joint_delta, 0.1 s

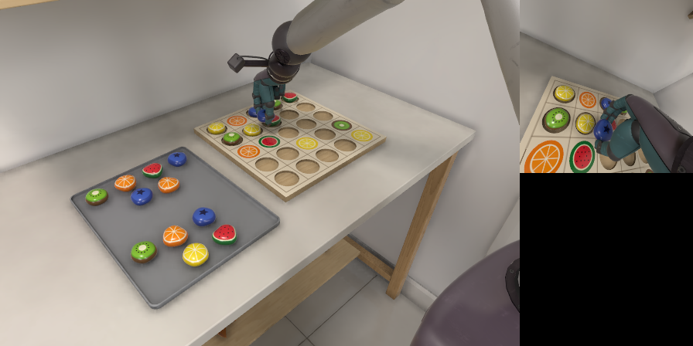R joints -2 46 -1 81 -30 19 43, 706 1 814, 1 1 -100, 96 -27 0, 35, tips 15 20 124, 24 70 126, 6 70 125, -10 42 56, -22 42 51. Torso joints 573. Camera 53 424 1256, 66 -41 -62, -53 -85 0

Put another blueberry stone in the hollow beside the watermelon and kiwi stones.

R511543453422515560563485t500512498i500495499m500494498r499499501l500500500
